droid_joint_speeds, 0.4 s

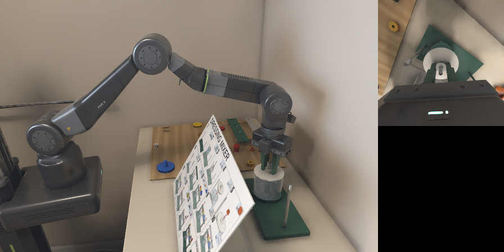R joints 15 63 41 0 77 -45, 718 -247 117, 0 0 -100, 50 -87 0, 25. Torso joints 531. Base. Camera 332 -893 632, 19 88 -44, 97 -23 -5

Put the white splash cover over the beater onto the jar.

[0.00, 0.00, 0.00, 0.00, 0.00, 0.00, 0.67, 0.000, 0.000, 0.000, 0.000]
